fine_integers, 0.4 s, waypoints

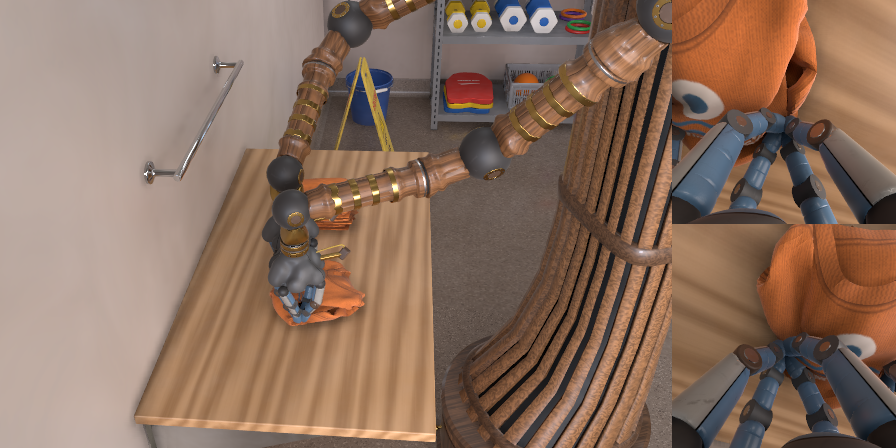R 691 -120 24, 0 0 -100, 63 78 0, 0, tips 0 -8 181, 12 -2 178, 0 12 179, -9 2 183. L 708 25 26, 0 0 -100, -74 67 0, 0, tips 0 9 181, 12 2 177, 1 -11 179, -7 -2 182. Base. Camera 890 1173 1080, -19 -80 -57, -97 25 -3
69145,-11953,2420,-10433,-29591,24,0,0,-775,18079,1182,-223,17823,-29,1166,17879,-865,177,18311,70784,2543,2595,-12664,28730,5,0,0,861,18097,1164,248,17666,123,-1085,17942,-713,-158,18230,0,0,0

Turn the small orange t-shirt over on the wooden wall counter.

64795,-11758,17101,-11092,-29284,-747,0,0,2085,16107,-2217,-23,15322,37,-2326,15375,3497,-14,15158,66249,3199,17121,-12528,29094,-724,0,0,-1984,16120,-1840,25,15551,5,2597,15162,3639,-47,15094,2,4,4
